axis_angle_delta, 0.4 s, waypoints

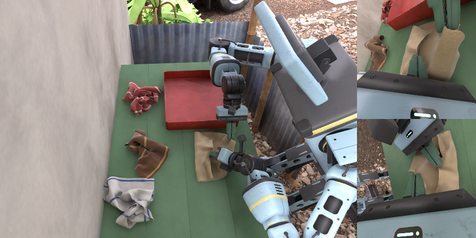R 394 21 86, 1 48 -88, 100 0 1, 2. L 463 61 34, 49 -68 -55, -75 1 -67, 2. Base. Camera 642 735 974, -4 -68 -73, -100 6 0

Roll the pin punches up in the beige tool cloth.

right position: 0.3 0.0 0.2; rotation: -0.99 0.06 -0.14 0.2; gripper: 0.0
left position: 0.1 0.0 0.0; rotation: -0.80 0.40 0.45 0.4; gripper: 0.1
base: 0.0 0.0 0.0
